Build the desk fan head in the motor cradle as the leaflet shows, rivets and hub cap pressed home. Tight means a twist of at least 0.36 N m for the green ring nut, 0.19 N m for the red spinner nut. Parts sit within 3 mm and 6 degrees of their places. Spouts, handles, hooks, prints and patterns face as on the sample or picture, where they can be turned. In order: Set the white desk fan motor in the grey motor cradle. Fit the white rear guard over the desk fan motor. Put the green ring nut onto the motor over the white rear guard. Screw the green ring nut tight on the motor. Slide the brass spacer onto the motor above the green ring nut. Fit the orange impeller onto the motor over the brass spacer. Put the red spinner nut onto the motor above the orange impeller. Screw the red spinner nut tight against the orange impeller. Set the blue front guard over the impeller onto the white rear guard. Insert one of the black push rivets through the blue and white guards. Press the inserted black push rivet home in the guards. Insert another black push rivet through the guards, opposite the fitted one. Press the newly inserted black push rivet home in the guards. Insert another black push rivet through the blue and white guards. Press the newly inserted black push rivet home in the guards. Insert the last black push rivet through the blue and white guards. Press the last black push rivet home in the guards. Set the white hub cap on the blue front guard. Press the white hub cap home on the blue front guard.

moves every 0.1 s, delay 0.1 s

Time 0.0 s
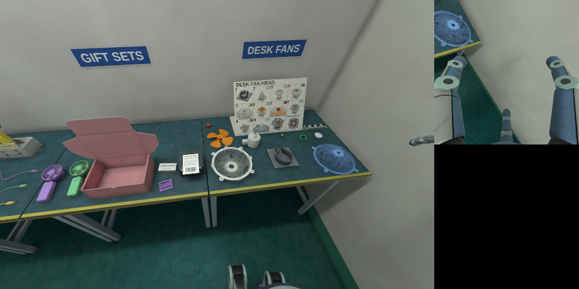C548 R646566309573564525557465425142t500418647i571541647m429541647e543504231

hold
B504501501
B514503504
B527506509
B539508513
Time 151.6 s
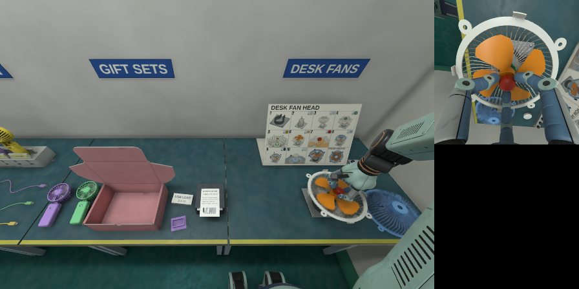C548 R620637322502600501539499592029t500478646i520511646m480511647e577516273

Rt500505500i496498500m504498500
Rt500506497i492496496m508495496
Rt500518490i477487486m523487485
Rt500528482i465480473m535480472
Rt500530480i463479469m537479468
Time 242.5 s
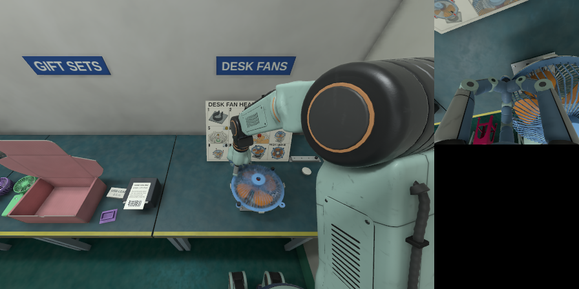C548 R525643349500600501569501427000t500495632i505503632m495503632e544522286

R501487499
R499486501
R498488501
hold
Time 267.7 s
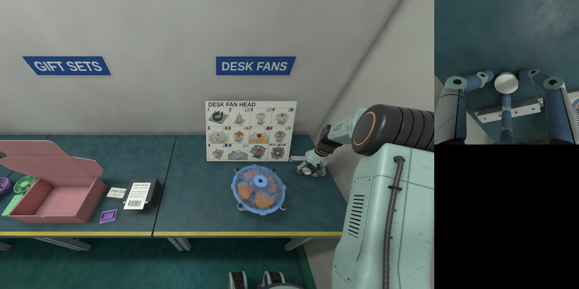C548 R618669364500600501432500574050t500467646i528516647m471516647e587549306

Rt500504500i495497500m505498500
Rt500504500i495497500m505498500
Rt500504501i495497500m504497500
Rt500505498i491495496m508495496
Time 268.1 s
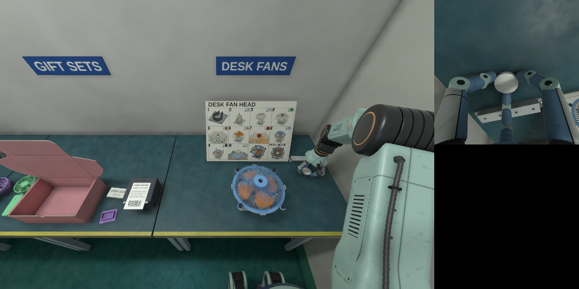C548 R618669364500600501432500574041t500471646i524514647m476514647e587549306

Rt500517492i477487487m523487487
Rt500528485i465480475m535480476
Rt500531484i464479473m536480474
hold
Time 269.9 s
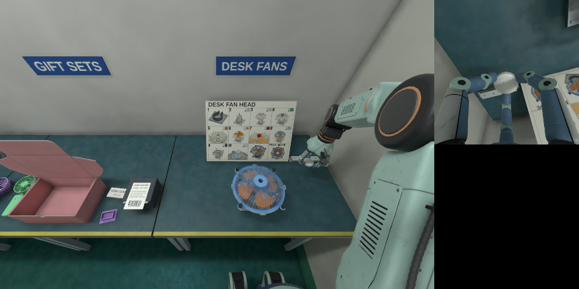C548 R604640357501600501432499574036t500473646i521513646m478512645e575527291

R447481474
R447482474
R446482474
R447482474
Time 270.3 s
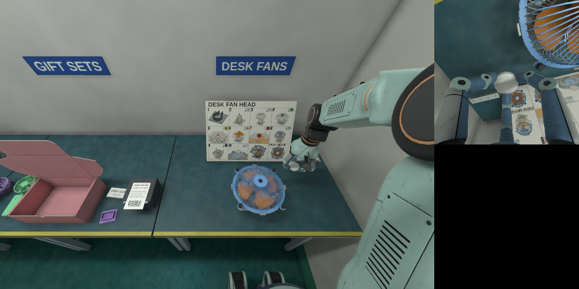C548 R580632346501600502432499574036t500473646i522513646m478513645e563516278

R447482474
R450484476
R454488479
R464493483
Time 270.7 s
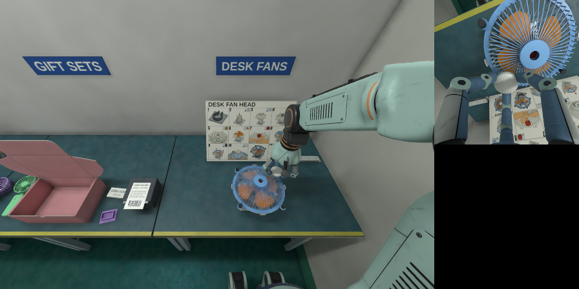C548 R557624335501600502432499574036t500473646i522513646m478513645e556509264

R474498488
R485502493
R494504498
R498503500
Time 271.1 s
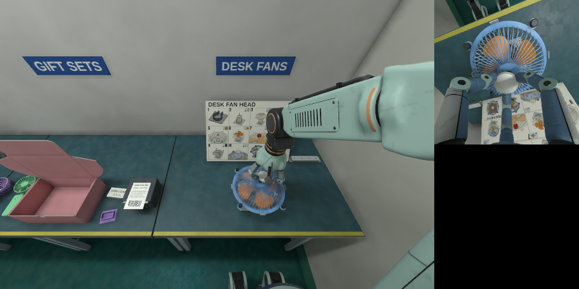C548 R545623329500600501432499574036t500473646i522513646m478513645e554508259

hold
hold
hold
Rt500529484i465477473m535481476
hold
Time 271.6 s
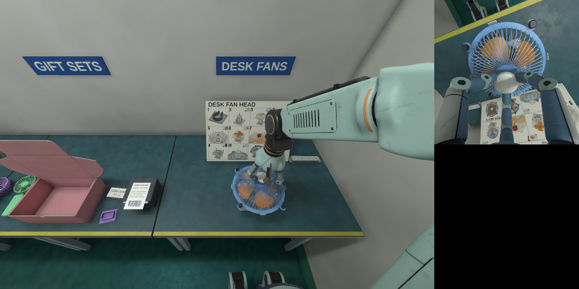C548 R545623329500600501432499574036t500473646i522513646m478513645e554508260

hold
R499503501
R499506501
R499508501
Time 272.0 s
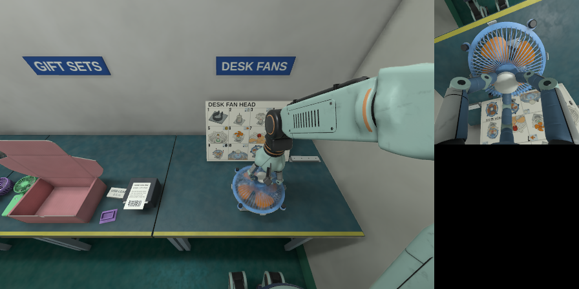C548 R545624329500600501432499574036t500473645i522513646m478513645e554508260

R499509501
R500508500
R500505500
R500502500
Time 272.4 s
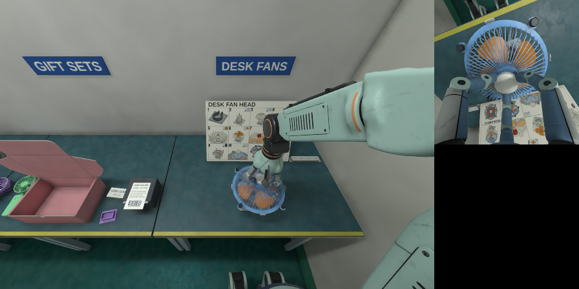C548 R544627329500600501432499574036t500473645i522513646m478513645e554509263

R500502500
hold
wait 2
Rt500516494i480487490m519489491
Rt500499500i499500500m501500500
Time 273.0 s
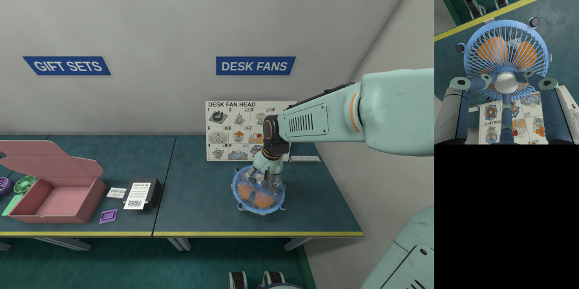C548 R544628329500600501432499574036t500473645i522512646m478513645e554509263

Rt500498500i502501500m498501500
Rt500497500i503502500m497502500
Rt500495500i506504500m495503500
Rt500494500i506504500m494503500
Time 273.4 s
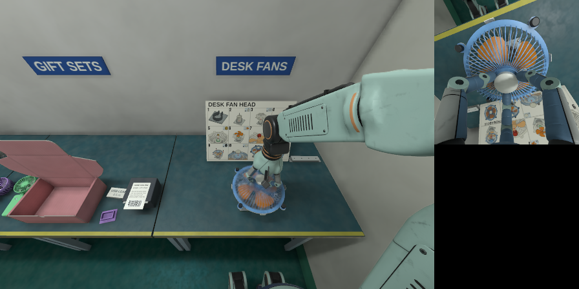C548 R544628329500600501432499574043t500469646i525514646m475514646e554509263

Rt500497500i504503500
Rt500500501
R500498500t500501501
R500494500
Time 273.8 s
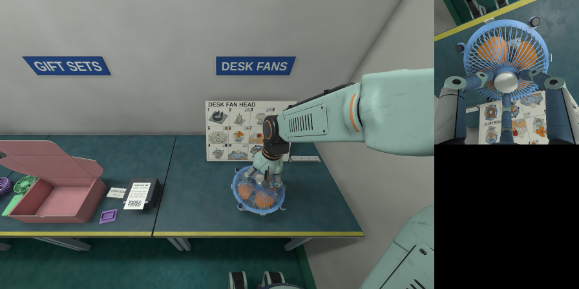C548 R544628329500600501432499574053t500466646i530518646m470517646e554509263

R500491500
R500491499m500500501
R500494499
R500497500
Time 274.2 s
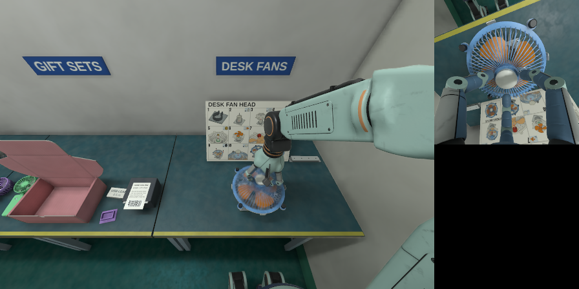C548 R544624329500600501432499574053t500466647i530518646m470517647e554508261

hold
hold
Rt500506500i495497500m506497500
Rt500512500i490494500m511494500
Rt500512500i490494500m511493500
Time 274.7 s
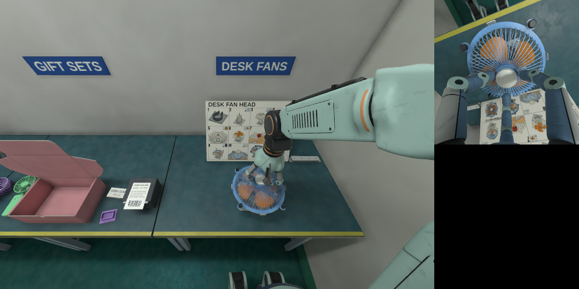C548 R544624329500600501432499574047t500469647i528516647m473516647e554508260

Rt500512500i490494500m511493500
Rt500505500m506497499
Rt500505500m505497499
Rt500502499
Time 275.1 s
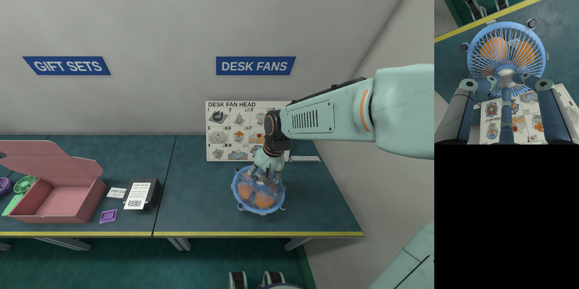C548 R544624329500600501432499574022t500482647i517510647m484509647e554508260

Rt500507497i493496496m509495496
Rt500501500i498498500m501500500
R500503500t500505498i494496497m506497497
R500506500t500509496i489494494m510494494
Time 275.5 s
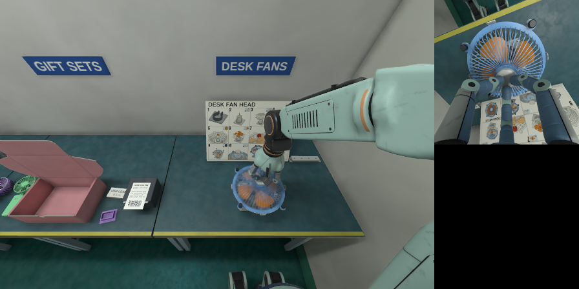C548 R544624329500600501432499574012t500486646i513507645m489507645e554508260

R500508500t500498501i501501501m497502501
R500509500
R500510500t500491504m493504504
R500512500t500490505i507504504m493504504
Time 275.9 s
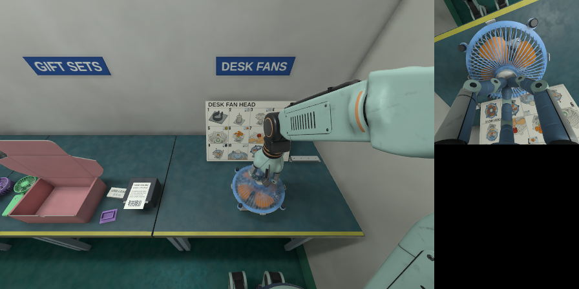C548 R544626330500600501432499574002t500491643i508505643m492505643e554508262

Rt500488506i508505505m492504505
R500512500t500487507i509506506m490505506
Rt500485507i510506506m489506506
Rt500484507i511507506m488507506
Rt500483508i513508507m487508507
Rt500482508i514509507m486508507
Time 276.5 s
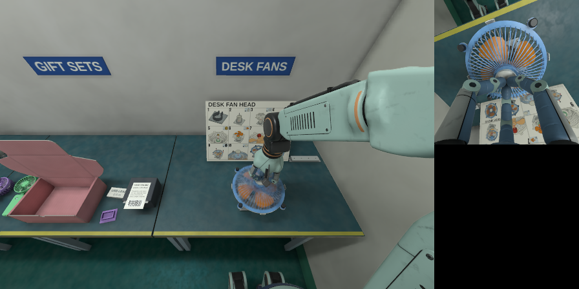C548 R544626330500600501432499574004t500490643i509504643m491504644e554508262

R501511499t500481508i514510507m486509507
R501506499t500480508i515511507m485510507
R501499499t500479508i515511507m485510507
R501493499t500481506m486509505
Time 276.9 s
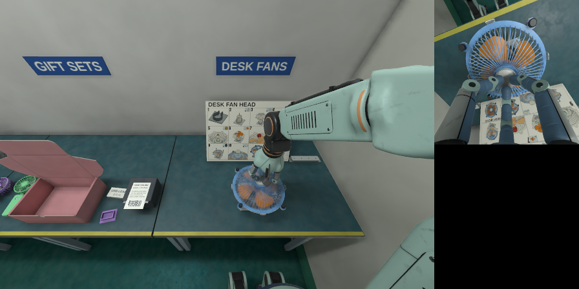C548 R544625329500600501432499574018t500483648i515508647m485509648e554508261

R500489500t500499500m500500499
R500490500t500512496i498498499m508495497
Rt500514495i491494496m509494496
R500500500i491494496
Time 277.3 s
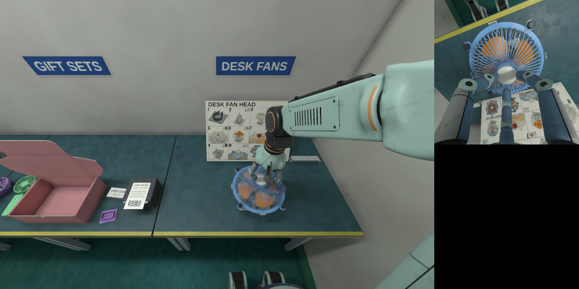C548 R545621329500600501432499574030t500478649i522513650m481511649e554507259

Ri494496497m503498498
hold
hold
Rt500494500i504502500m496503500
Rt500482500i515509500m485509500
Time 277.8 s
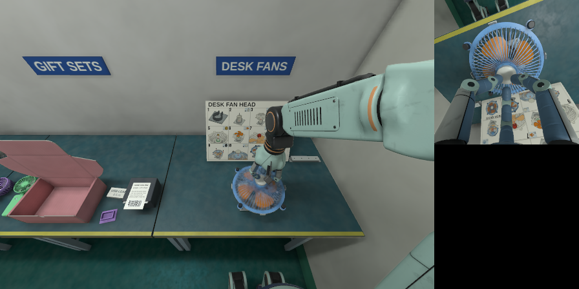C548 R545621329500600501432499574017t500483647i515508647m485508646e554507259

Rt500478500i519511500m481511500
hold
hold
hold
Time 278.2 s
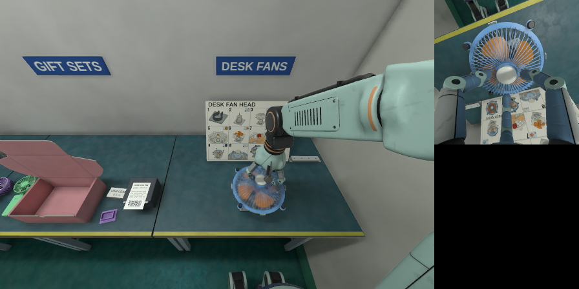C548 R545621329500600501432499574059t500462647i532519647m468518646e554507259

hold
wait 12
R500502500
R500505500
R500509500
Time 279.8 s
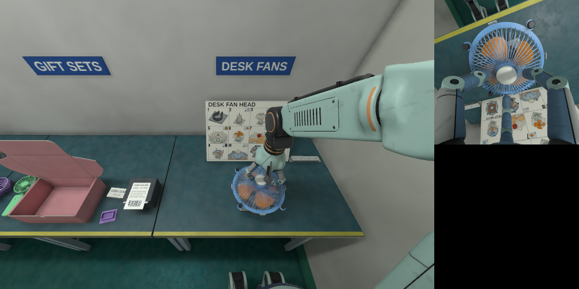C548 R545622329500600501432499574063t500461647i534520647m466520646e554507259

R499513500
R499515499
R500514499
R500510499
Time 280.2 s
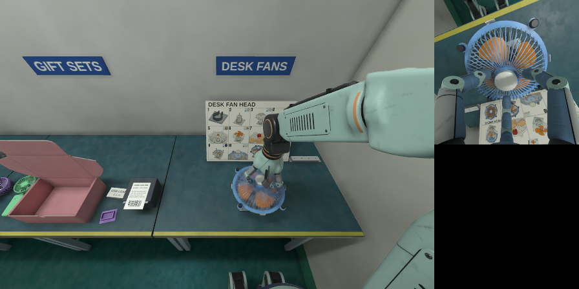C548 R544628329500600501432499574063t500461647i534520647m466520646e554508262

R500506500
R500503500
hold
hold
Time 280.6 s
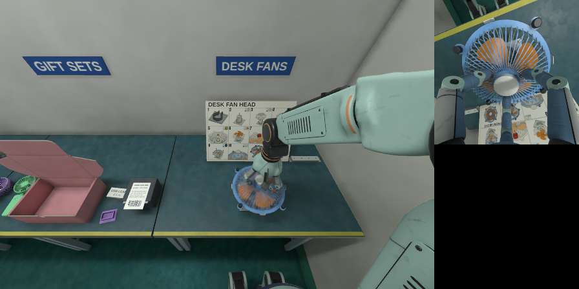C548 R544630329500600501432499574063t500461647i534520647m466520646e554509264

Rt500506500i494497500m505497500
Rt500512500i489494500m510494500
Rt500512500i490494500m510494500
Rt500504499i494496498m505497499
Rt500514494i482489491m518490492
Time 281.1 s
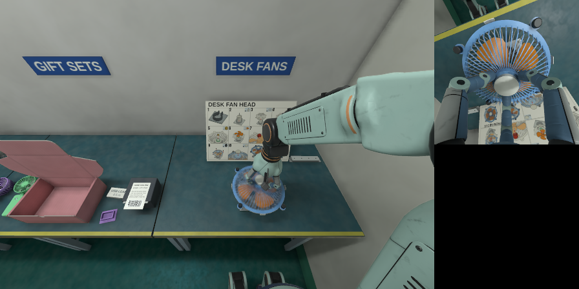C548 R544630329500600501432499574047t500469647i527516647m472516647e554509264

Rt500526487i468481480m532482481
Rt500533482i462478473m539478473
Rt500532483m538478474
Rt500531484
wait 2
R500499500500499500500
R500499500500497500500
